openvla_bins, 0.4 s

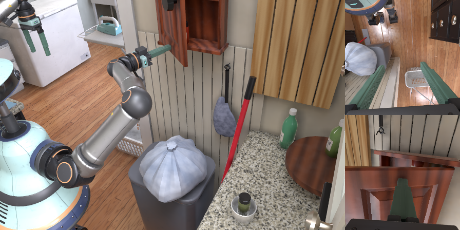R -20 -267 1167, 81 -43 40, -58 -48 66, 0. L -553 -268 1229, 7 79 61, -87 -25 43, 80. Camera 1876, -7 -79 -61

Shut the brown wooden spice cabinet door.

170 110 147 128 128 128 1 128 128 128 128 128 128 255
